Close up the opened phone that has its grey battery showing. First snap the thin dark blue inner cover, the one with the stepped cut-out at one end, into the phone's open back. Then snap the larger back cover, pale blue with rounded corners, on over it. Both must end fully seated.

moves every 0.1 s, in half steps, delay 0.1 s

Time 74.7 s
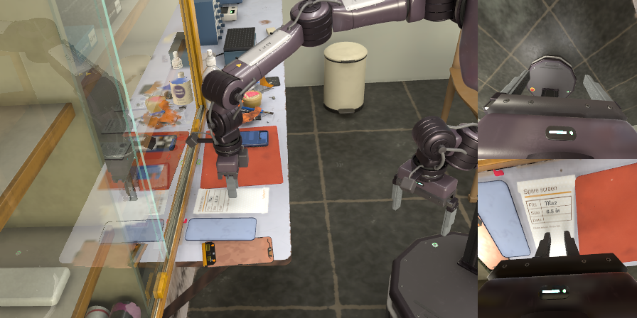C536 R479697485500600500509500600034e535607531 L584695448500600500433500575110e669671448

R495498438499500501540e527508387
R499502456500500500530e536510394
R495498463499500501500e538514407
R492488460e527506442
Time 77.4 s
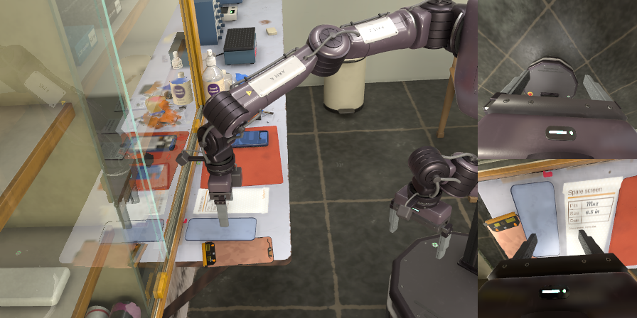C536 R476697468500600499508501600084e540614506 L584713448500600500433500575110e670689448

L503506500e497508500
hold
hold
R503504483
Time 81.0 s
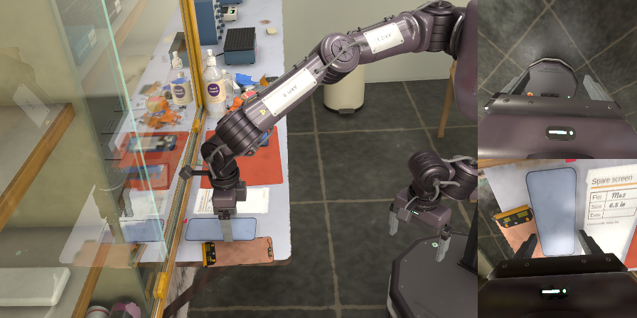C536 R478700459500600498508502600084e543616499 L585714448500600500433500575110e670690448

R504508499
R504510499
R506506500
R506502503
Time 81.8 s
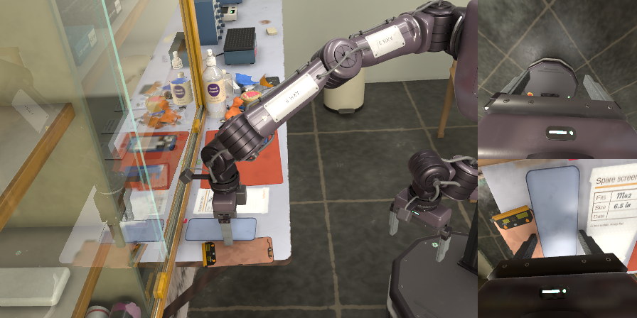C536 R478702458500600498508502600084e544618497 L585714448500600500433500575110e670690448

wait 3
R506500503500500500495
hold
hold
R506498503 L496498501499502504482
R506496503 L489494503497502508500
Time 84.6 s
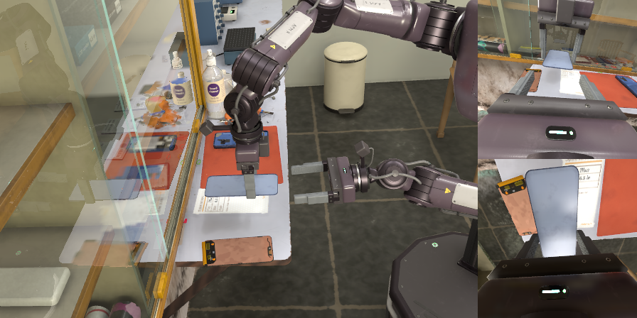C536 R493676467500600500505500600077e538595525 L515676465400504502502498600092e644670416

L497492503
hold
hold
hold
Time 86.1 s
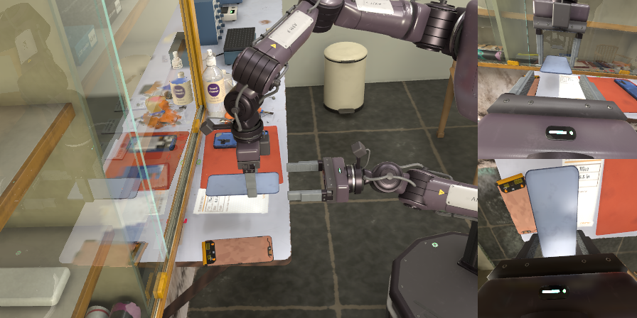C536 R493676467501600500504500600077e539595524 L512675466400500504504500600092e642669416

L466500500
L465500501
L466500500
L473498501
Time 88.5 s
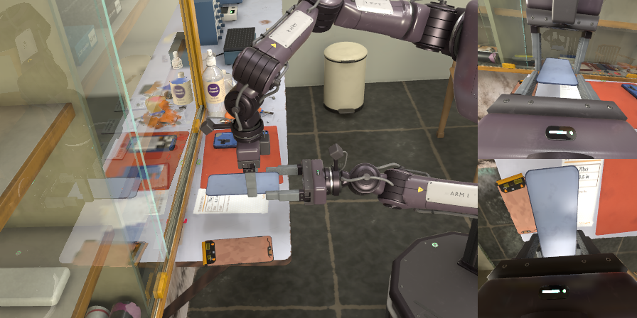C536 R493676467501600500504500600077e539595525 L501675466400499504504500600077e634666424

hold
hold
R503498500
hold
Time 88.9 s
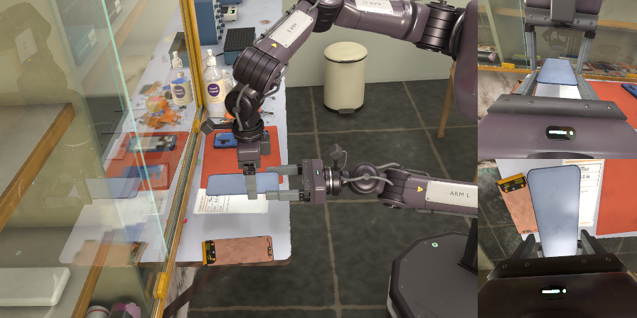C536 R494676467500600500504500600098e539595525 L500676466400500504504500600077e634666424

hold
R501498501 L504498499484500501500
L504498499465500501500
R500500500 L503498500443500502500e480466483
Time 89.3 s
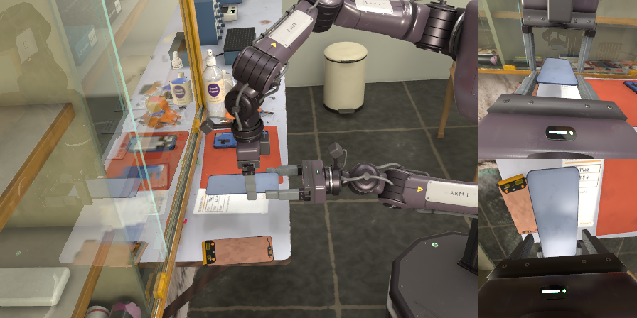C536 R493675467500600500504500600098e539595525 L501676466400500504504508600077e634666423

L503498500422500503500
R500498500 L501498499404500505500
L503498500395500505500
R501498501 L503496500392500505500e466436488
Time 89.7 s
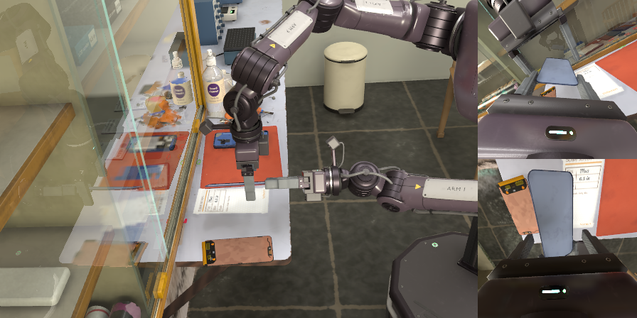C536 R492676467500600500504500600098e539595524 L500676466400500504503566575077e629657419

R500498503 L503498500392500505500
L503498500392500505500
R500500500 L503498500392500505500
L503496500392500505500e480454508
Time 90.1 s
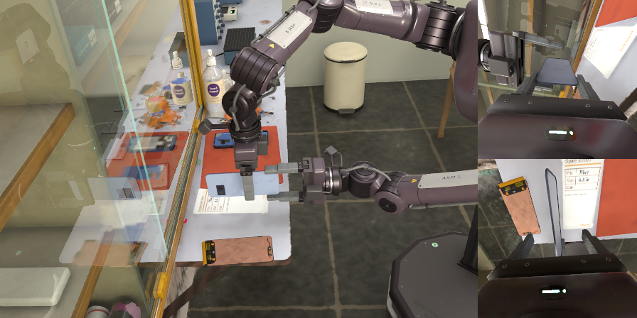C536 R492676467500600500504500600098e539595524 L501676466400500504500600502077e623643417

R501498501 L501498499392500505500e490480507
R501498501 L503498500391500503500e496500504
R500498500 L503498500392500505500e500508503
R500498500 L503498500398502505500e501508501
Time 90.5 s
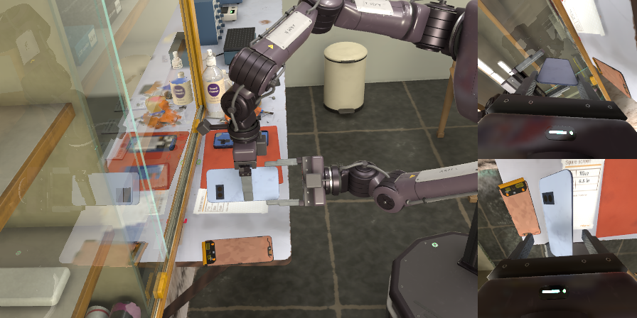C536 R491676467500600500504500600098e539596524 L500675466400500504498569428077e620637418

L503498500408502503500e501506501
R501498501 L504498501422500503500e499502504
R501498501 L504498501436500504500e499504504
L503498500463500502500
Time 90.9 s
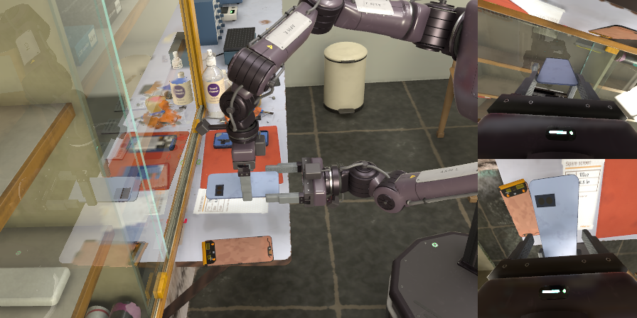C536 R491676467500600500504500600098e539596523 L500676466400500504496511401077e620637417

R503498500
L503496500499500501500
hold
R503498500500500500475
hold
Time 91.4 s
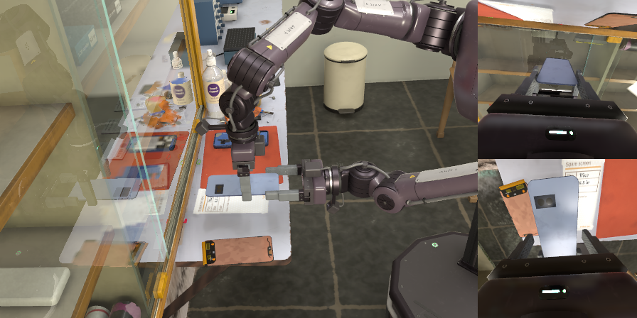C536 R490676467500600500504500600098e539596523 L500675466400500504496500400077e620637418

hold
hold
hold
hold
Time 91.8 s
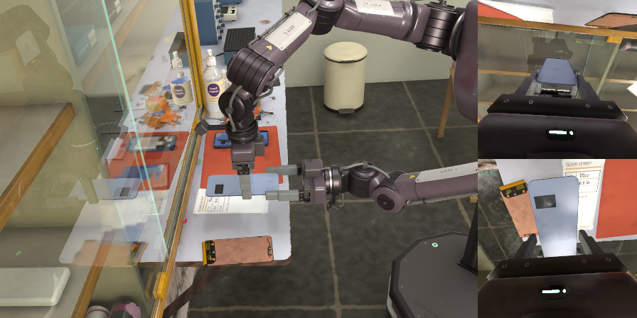C536 R490676467500600500504500600079e539596523 L500675466400500504496500400077e620637418

L504498501
hold
R504498501500500500495
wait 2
R504498499
hold
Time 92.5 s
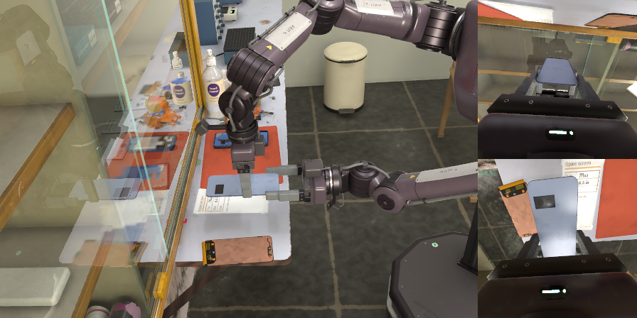C536 R490676467501600500504500600076e539596523 L500676466400500504496500400077e620637418

hold
hold
hold
R504498501500500500519 L503498500
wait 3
R503498500
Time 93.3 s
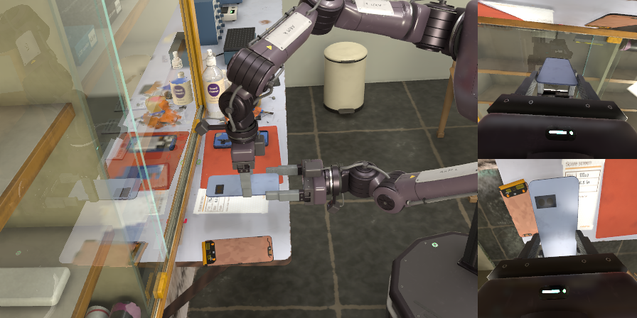C536 R491676467501600500504500600072e539596523 L500676466400500504496500400077e620637418

hold
hold
hold
R504500501
R503502503500500503500
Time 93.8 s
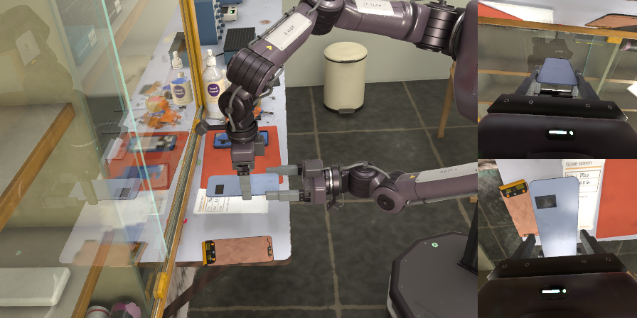C536 R490676467501600500504500600091e539596522 L500676466400500504496500400077e620637418

R500504503
R500504503
hold
hold
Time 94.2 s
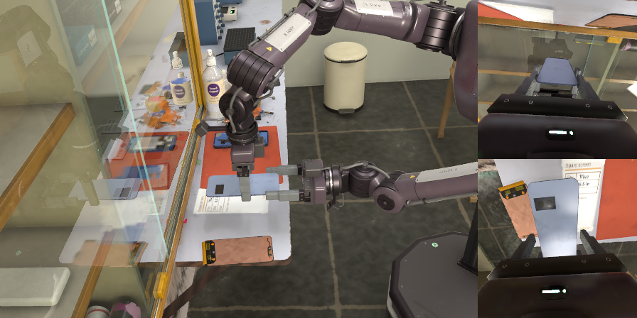C536 R490677467500600500504500600091e538596523 L500676466400500504496500400077e620637418

hold
R504498501500500500482
hold
hold
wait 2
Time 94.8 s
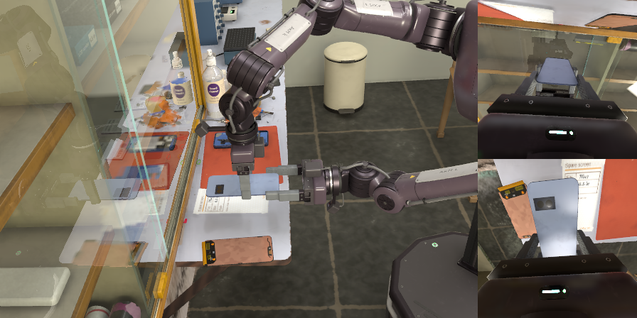C536 R490677467500600500504500600077e538596523 L500676466400500504496500400077e620637418

hold
R503496500500500500494
hold
hold
R504498501 L504498499500500500533
hold
L503498500
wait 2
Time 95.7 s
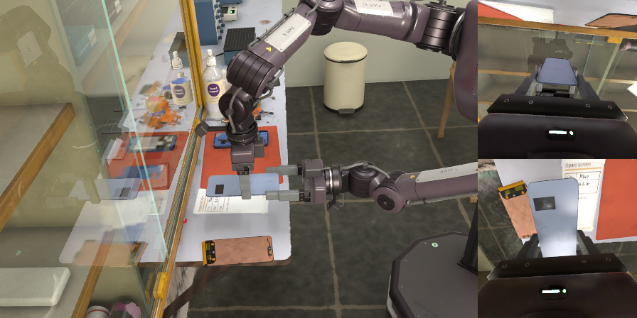C536 R490677467500600500504500600077e538596523 L500676466400500504496500400081e620637418

hold
hold
hold
L506498500
L513498499
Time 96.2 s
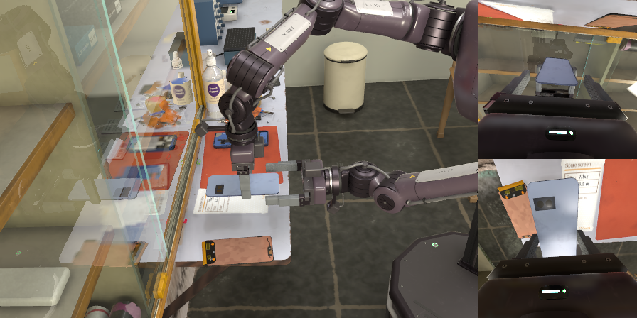C536 R490677467500600500504500600077e538596523 L500676466400500504496500400110e620637418

L524496499
L541496499
R504498501 L558496496
R504500510 L565498498
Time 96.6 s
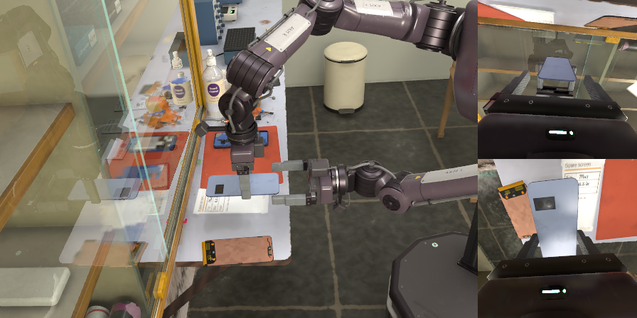C536 R490677467500600500504500600077e538596523 L505676466400500504496500400110e621636414

R501502524 L562498498
R498506547 L547498499
R496510568 L530498499
R495514586 L514498500
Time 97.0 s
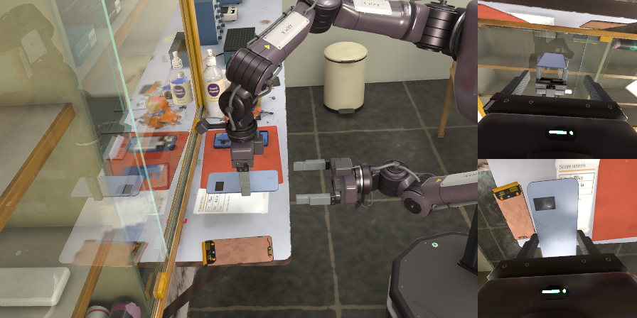C536 R490678473500600500504500600077e538597529 L518676466400500504496500400110e624634409

R493516596
R493516599e505508571
R493516599e509508567
R493516596
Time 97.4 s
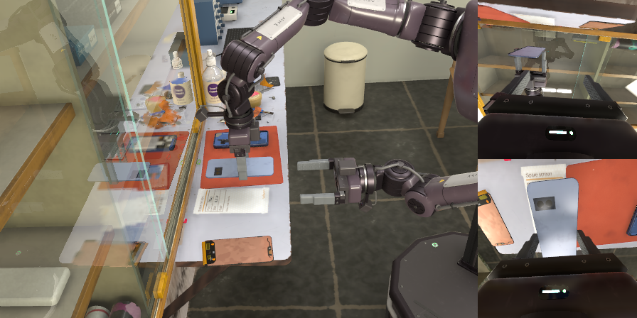C536 R487682493500600499504501600077e538599546 L519675466400500504496500400110e625633408

R493516599
R493516599
R493516599
R493516599
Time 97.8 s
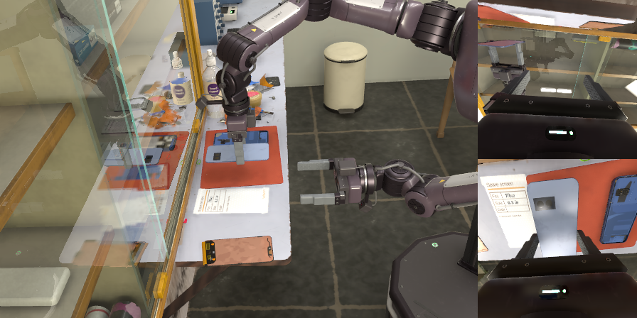C536 R485686515500600499504501600077e541603561 L519675466400500504496500400110e625633408

R492516598
R492516598
R493516596e518512533
R495518583e513510521
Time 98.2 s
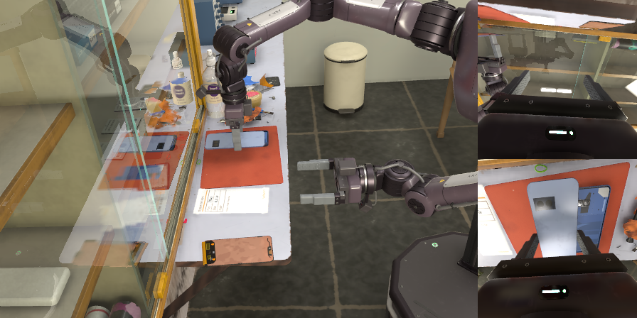C536 R483690536500600499504501600077e546608573 L519675466400500504496500400110e625633408

R497522565e507520516
R500522542
R501518524
R501508507
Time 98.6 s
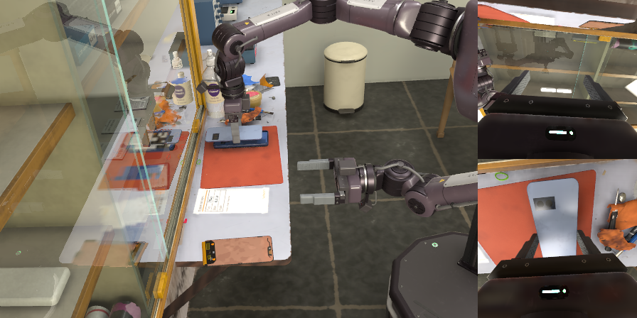C536 R482696551500600500504500600077e549611578 L519675465400500504496500400110e625633408

hold
hold
hold
hold
R511498500
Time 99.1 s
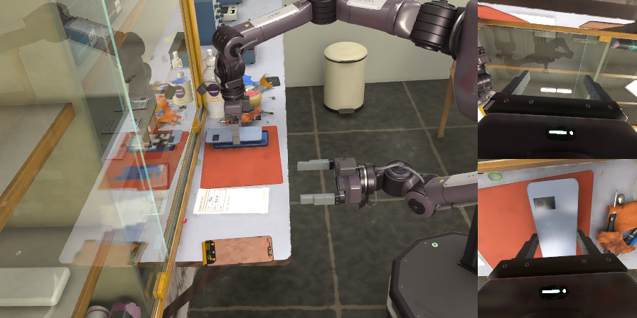C536 R481697552500600500504500600077e549612578 L519676466400500504496500400110e625633408

R518500499
R525504497
R527506499
R518508499
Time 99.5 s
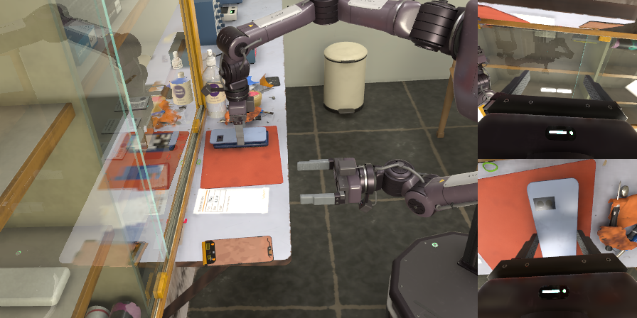C536 R485698552500600500504500600077e551613581 L519675466400500504496500400110e625633408

R508508500500502500500
hold
hold
hold
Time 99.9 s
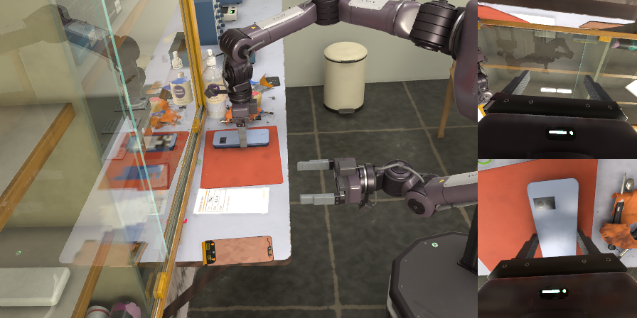C536 R486700552500600500505500600077e552614582 L519676466400500504496500400110e625633408

R504500499
R504504499500498500500
R503508500
R503510500
hold
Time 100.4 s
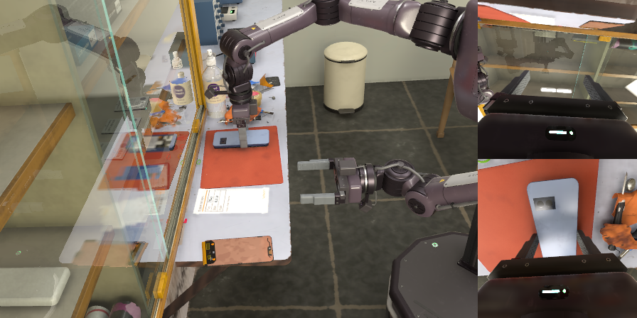C536 R487700552500600500504500600077e552614582 L519675466400500504496500400110e625633408

hold
R504510501500500500510
R504510501500500500509
hold
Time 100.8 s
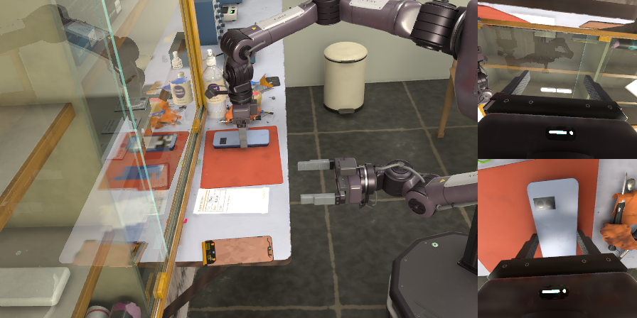C536 R487700552499600500504500600077e552614582 L519675466400500504496500400110e625633408

hold
hold
R504488499 L506496500
R503480500
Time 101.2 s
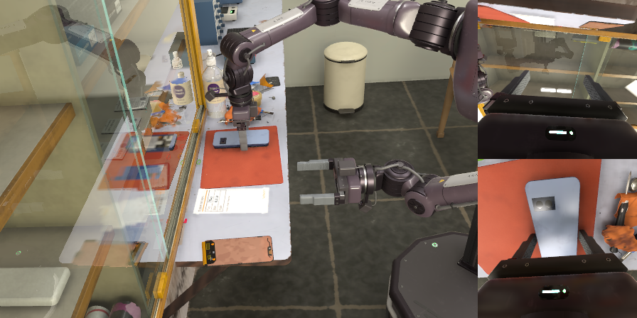C536 R487702552500600500504500600086e552615582 L519676466400500504496500400110e625633408

R503476500
R503478500
hold
hold
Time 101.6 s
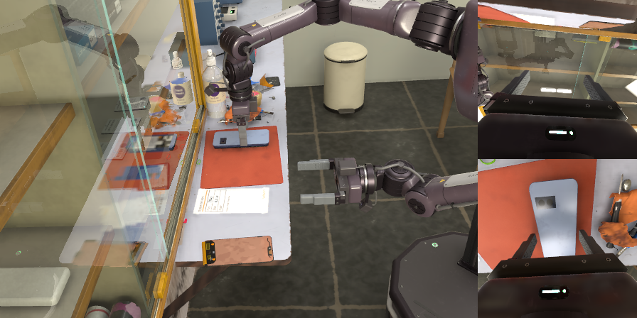C536 R487698552500600500504500600086e552614583 L519675466400500504496500400110e625633408

hold
R503496500500500500460
R503496500500500500460
R503496500501500501460
R503498500
hold
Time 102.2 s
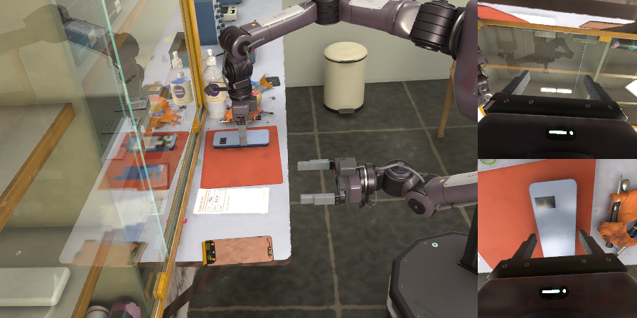C536 R487697552500600500504500600086e552614583 L519675466400500504496500400110e625633408

R503498500500500500460
R503498500500500500474
hold
hold
